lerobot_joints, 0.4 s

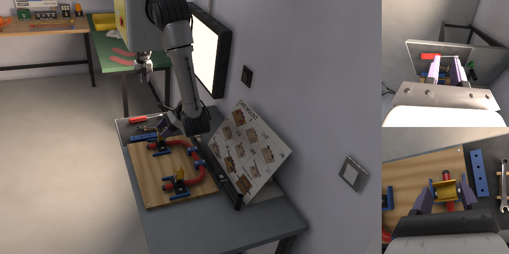R joints 9 23 -79 95 57 -88 -111, 61 -60 119, -70 1 -71, 1 100 0, 60. L joints 4 73 -91 132 4 -59 -7, 62 320 208, 1 0 -100, 99 -10 1, 26. Torso joints 706. Base. Camera -266 -1189 993, 31 75 -58, 94 -35 6
{"right_j1.pos": 8.9, "right_j2.pos": 23.3, "right_j3.pos": -79.1, "right_j4.pos": 94.6, "right_j5.pos": 56.8, "right_j6.pos": -87.6, "right_j7.pos": -110.7, "right_grip.pos": 64, "left_j1.pos": 4.1, "left_j2.pos": 72.9, "left_j3.pos": -90.5, "left_j4.pos": 132.1, "left_j5.pos": 3.6, "left_j6.pos": -59.4, "left_j7.pos": -7.5, "left_grip.pos": 27, "t1.pos": 705.5, "forward.pos": 0.0, "left.pos": 0.0, "turn_left.pos": 0.0}

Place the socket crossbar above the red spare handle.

{"right_j1.pos": 8.6, "right_j2.pos": 27.9, "right_j3.pos": -74.8, "right_j4.pos": 105.5, "right_j5.pos": 52.2, "right_j6.pos": -92.3, "right_j7.pos": -94.6, "right_grip.pos": 37, "left_j1.pos": 4.1, "left_j2.pos": 72.9, "left_j3.pos": -90.5, "left_j4.pos": 132.2, "left_j5.pos": 3.7, "left_j6.pos": -59.5, "left_j7.pos": -7.5, "left_grip.pos": 27, "t1.pos": 705.1, "forward.pos": 0.0, "left.pos": -0.1, "turn_left.pos": 0.0}
